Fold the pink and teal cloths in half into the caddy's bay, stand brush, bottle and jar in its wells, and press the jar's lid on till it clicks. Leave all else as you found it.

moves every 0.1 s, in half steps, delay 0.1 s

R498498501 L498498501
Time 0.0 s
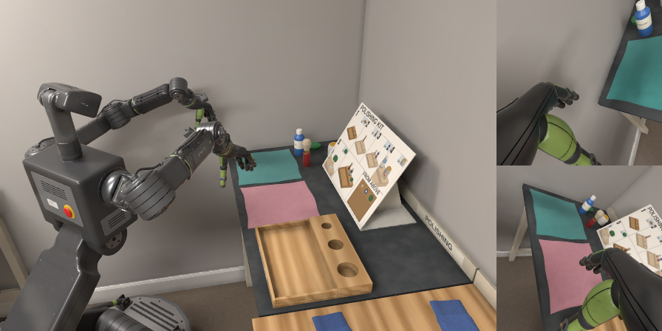C530 R480667530499600500554501584096t515488623i521606624m504606625r487607622l472604602e440618439 L448669630499600500446499416096t515512623i521394624m504394625r487393622l472396602e364648622

R498494501 L498494501
R498486501e500488500 L498486501e502488499
R498474501e500474500 L497474499e500474500
R498462501e499464498 L498462501e500464500
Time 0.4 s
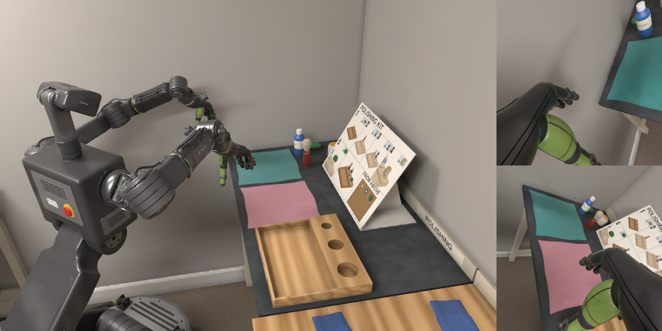C530 R480664530499600500554501584096t515488623i521606624m504606625r487607622l472604602e441616439 L448666630499600500446499416096t515512623i521394624m504394625r487393622l472396602e364645622

R496452499e499462498 L496454501e501458497
R496446499e500460500 L498448501e503454497
R498450501e500460500 L497448499e503454497
R498458501e502462499 L497456499e502460499
